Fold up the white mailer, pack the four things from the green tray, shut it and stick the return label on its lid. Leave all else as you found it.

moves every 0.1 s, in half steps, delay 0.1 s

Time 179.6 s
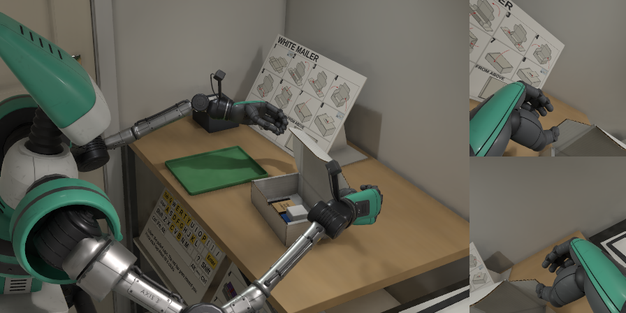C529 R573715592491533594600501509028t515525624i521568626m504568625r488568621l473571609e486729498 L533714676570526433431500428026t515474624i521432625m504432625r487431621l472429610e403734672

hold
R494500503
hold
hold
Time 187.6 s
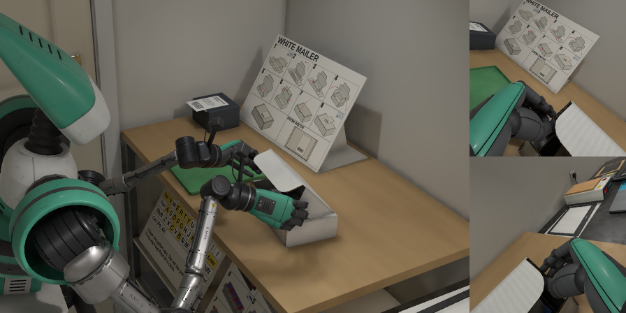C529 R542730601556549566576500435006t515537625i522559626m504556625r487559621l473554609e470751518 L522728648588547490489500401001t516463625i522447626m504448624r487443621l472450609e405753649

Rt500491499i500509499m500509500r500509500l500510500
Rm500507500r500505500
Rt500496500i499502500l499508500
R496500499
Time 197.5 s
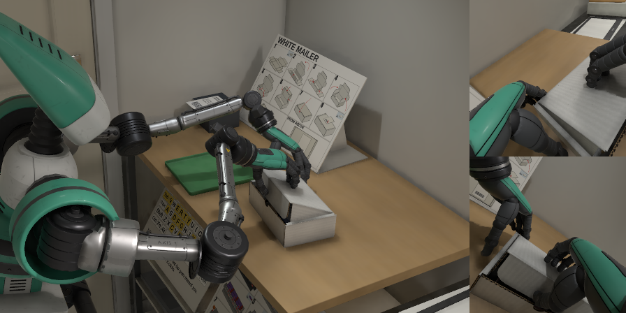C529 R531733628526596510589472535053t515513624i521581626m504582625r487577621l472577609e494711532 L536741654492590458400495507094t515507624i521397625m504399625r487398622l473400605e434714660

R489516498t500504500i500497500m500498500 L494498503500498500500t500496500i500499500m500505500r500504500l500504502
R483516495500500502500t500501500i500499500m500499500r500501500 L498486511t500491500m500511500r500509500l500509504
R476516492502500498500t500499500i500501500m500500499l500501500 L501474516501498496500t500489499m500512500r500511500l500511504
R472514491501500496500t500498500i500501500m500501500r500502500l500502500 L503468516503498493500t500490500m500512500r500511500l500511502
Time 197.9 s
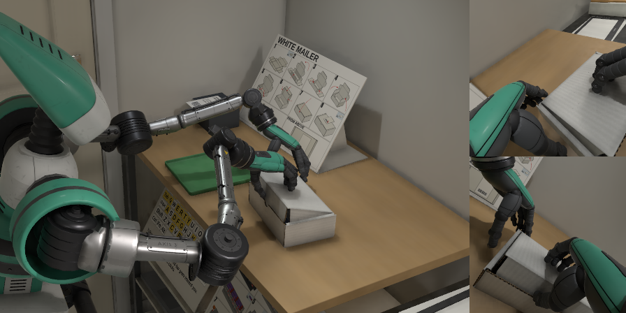C529 R529735627526596510589472535054t515514624i521582626m504584625r487578622l472577609e494713531 L537738656493591458400496506080t515499625i521397625m504409625r487406622l473409608e434713660

R472516492501502496500t500496500i500502500m500501500r500502500l500503500 L503470518505496491500t500489499m500512500r500511500l500511501
R477520494t500496500i500502500m500501500r500502500l500503500 L505470517505494491500t500487500m500512500r500511500l500512500
R481524495t500492500i500506500m500506500r500510500l500510500 L505472519504494489500t500488500i500498499m500512500r500512500l500512500
R485526494497500505500t500491500i500510500m500509500r500513500l500512499 L505472517506494489500t500489500m500512500r500512500l500509500
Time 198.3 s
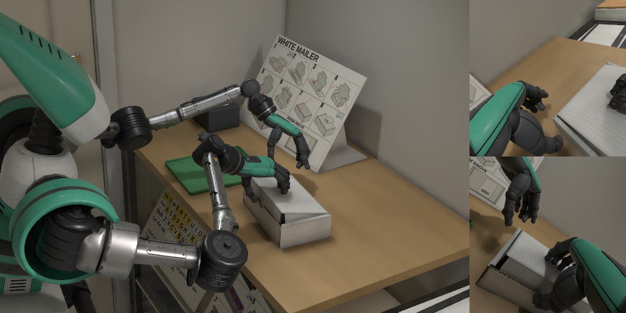C529 R524737625529595511589469534064t515508624i521587626m504589625r487583622l472583609e494715529 L539732660501592462400502502058t515484624i521398625m504424625r487420622l473424609e434711662

R487528496495500507500i500509499m500508500r500512500 L505474517506494489500t500491500m500505500r500511500
R492530499495500509500i500506499m501506500r500505500l501503499 L507472517504494489500t500493500m500505500r500506500
R496528501l500502500 L505478515505494491500t500496499i500502500m500502499r500491500l500488500
R498520500499500504500i500499500m501500501r500499500 L501490508t500502500i500497499m500501500r500497500l500498500
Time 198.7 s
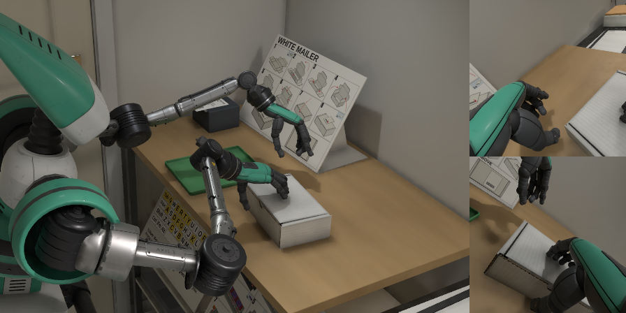C529 R522742624525596509590473535080t515502624i521596625m504597625r487594622l473592608e493717529 L541726663510593466400509498043t515475624i521401626m504431625r487428622l473426610e433710663

R500508500499500504500t500505500i500494501m500495501r500496500l500495501 L491498510501496496500t500499500i500501499m500501500r500504499l500503499
R504498497497496505500i500493501m500489501r500495500 L477498522505490491500i500504499r500506499l500506499e477514518
R510486496495494507500t500505500i500494500m500487500r500495500 L456496542512480486500r500505500l500503500
R513472494495492509500t500504500i500496500r500495500 L435488560517472481500i500504498
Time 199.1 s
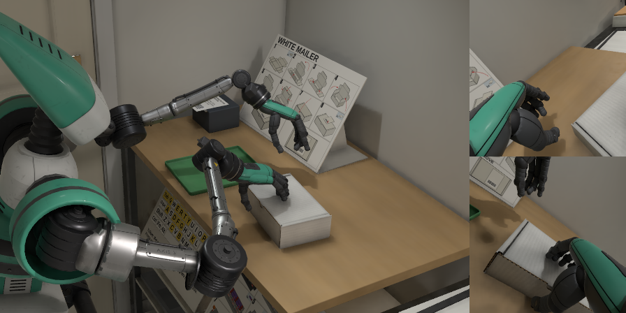C529 R524741624522597508590476538068t515506624i521589626m504589625r487589622l473587609e494716528 L537724669518594472402516490039t515474624i521408627m504432625r487430621l473428609e425714669

R515460491497488509500t500507500i500494500r500492500l500496500e514474473 L420486568520466476500i500506498r500501500l500501500
R518456487497486507500t500509500i500489500m500495500r500490500l500494500 L417486573520462474500i500509499
R525462482495484507500t500504500r500495500l500494500 L419488572520464474500i500512500
R529470479495480507500t500503500i500496500m500495501r500496500 L421490574520466474500i500513500
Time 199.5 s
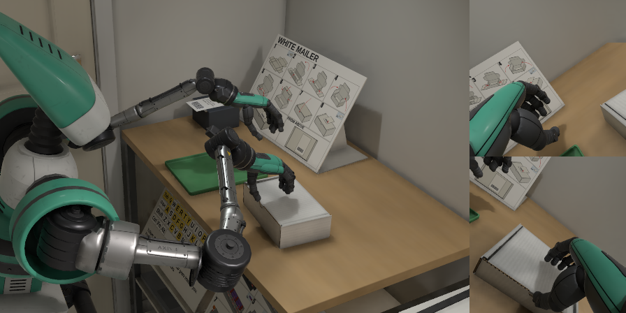C529 R528732621516598507586483547051t515514624i521579625m504582625r487579622l473581609e496711524 L521721684541591495412537469034t515474624i521417625m504432625r487431621l473429609e401722679

R533476476495478507500t500499500m500499500 L422494576520468476500i500512500
R534484474495476507500t500507500i500496500m500499500 L422496578520470476500t500499500i500505500
R534488472495474507500t500501500i500499500m500499500 L420498578520474476500t501483496i500505499m500504499
R536490472495474505500t500504500i500497500m500498500 L420500578518476477500t500501500i500502500m500499500
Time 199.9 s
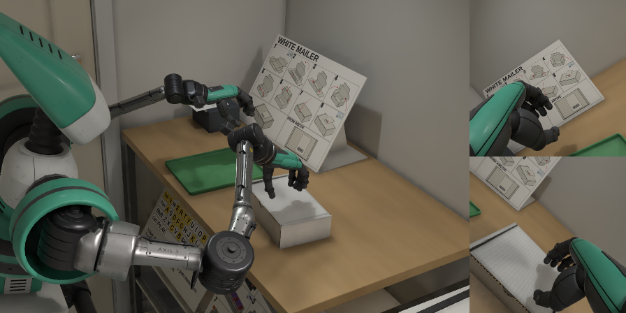C529 R536728615509599505577490563045t515517625i521576626m504580625r487578622l473580609e497708518 L505718701555581519429558459024t515470624i521428625m504433625r487431621l473429609e378723682

R536492472495472505500t500499500i500501500m500497500 L420504580519480479500t500504501i500504501
R535496470495472505500m500498500 L421508582519484481500t499509502m500498501
R535498470497474505500 L419510583519486481500
R535498470497474505500 L419512583519488481500
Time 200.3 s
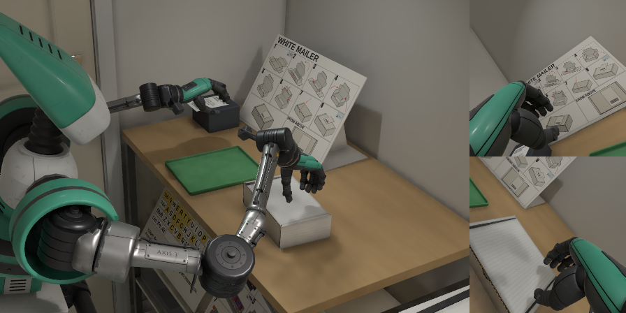C529 R544727608504600503563495578045t515517625i521577626m504577625r487578622l473580609e498706514 L490718717564567537445574462027t515474624i521432626m504432625r487431621l473429609e361724679

R535498470495474505500 L419514583517490481500
R535498470495472505500 L419514585517490481500
R532500474494474503500 L424514580517490483500
R525500480494482503500 L438514563514492486500
